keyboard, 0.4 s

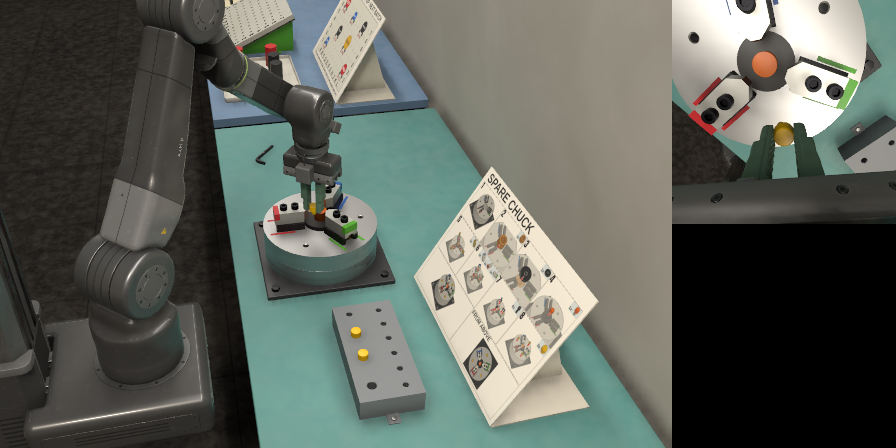R -50 872 1278, 0 100 -1, 91 -1 -42, 18. Base. Camera 1051, 0 59 81, 100 0 0

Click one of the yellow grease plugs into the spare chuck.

> a37 r8 w95 x18
